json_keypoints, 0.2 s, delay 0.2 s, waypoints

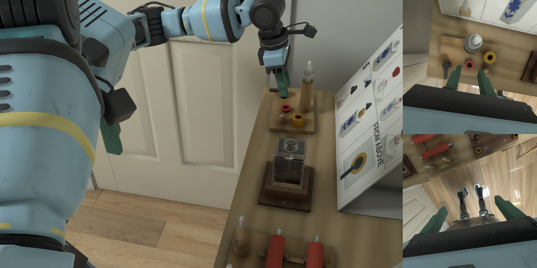R 296 -41 353, 0 0 -100, 0 -100 0, 110. L 397 606 88, 24 2 -97, 11 -99 0, 38. Base. Camera 573 -315 704, -32 70 -64, 93 37 -6
{"right": {"points": [295.8, -40.9, 472.9, 295.9, 24.1, 352.9, 296.0, -105.9, 352.9]}, "left": {"points": [368.1, 603.3, 204.3, 400.2, 577.2, 88.0, 393.9, 634.7, 87.7]}, "base": [0.0, 0.0, 0.000]}

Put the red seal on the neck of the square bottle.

{"right": {"points": [295.9, -41.2, 472.8, 296.0, 23.8, 352.8, 296.1, -106.2, 352.8]}, "left": {"points": [367.6, 606.5, 176.1, 400.4, 581.1, 59.9, 393.7, 638.5, 59.8]}, "base": [-0.1, 0.0, 0.000]}
